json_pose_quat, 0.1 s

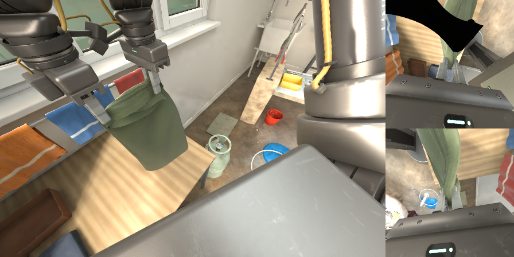R 458 -68 496, 0 0 -100, 88 48 0, 10. L 383 69 513, 0 1 -100, -88 -48 0, 13. Base. Head -25 53. Camera 118 -33 723, 55 -26 -79, -42 -91 0
{"right": {"position": [0.458, -0.068, 0.496], "rotation": [0.000, 0.508, 0.861, -0.001], "gripper": 0.010}, "left": {"position": [0.383, 0.069, 0.513], "rotation": [0.002, -0.861, 0.509, 0.002], "gripper": 0.013}, "base": [0.000, 0.000, 0.000], "head": [-0.436, 0.918]}

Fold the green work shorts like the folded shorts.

{"right": {"position": [0.458, -0.066, 0.497], "rotation": [0.001, 0.508, 0.861, -0.002], "gripper": 0.006}, "left": {"position": [0.382, 0.071, 0.514], "rotation": [0.002, -0.860, 0.510, 0.002], "gripper": 0.007}, "base": [0.001, 0.000, 0.055]}
